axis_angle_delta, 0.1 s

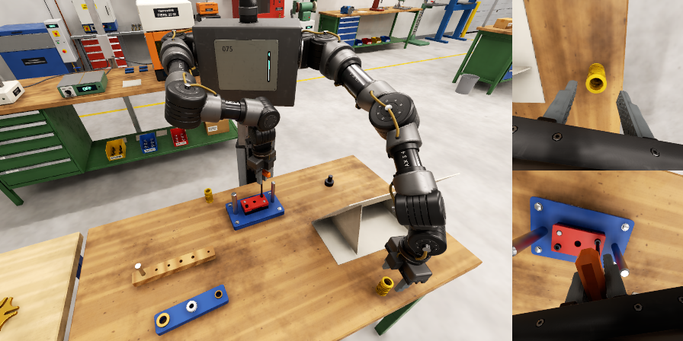R 311 68 1008, 0 0 -100, -80 60 0, 17. L 631 472 951, 0 -1 -100, 98 21 0, 55. Base. Camera 987 121 1624, -76 -8 -64, -10 99 -1

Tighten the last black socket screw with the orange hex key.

right position: 0.0 -0.1 0.5; rotation: 0.00 0.00 1.00 9.0; gripper: 0.0
left position: 0.0 0.0 0.0
base: 0.0 0.0 0.0
